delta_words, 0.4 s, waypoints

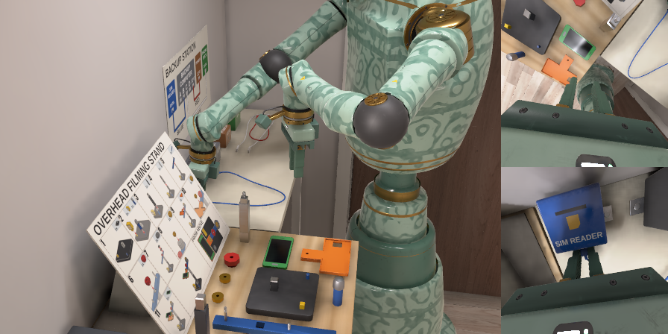R -147 815 1354, -11 99 1, 20 2 98, 14. L 96 639 1191, 0 100 0, -19 0 98, 28. Base. Camera 846, -1 47 88, 100 1 0

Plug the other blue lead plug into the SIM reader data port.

R right 2 near 1 open 15 L right 0 B500500500
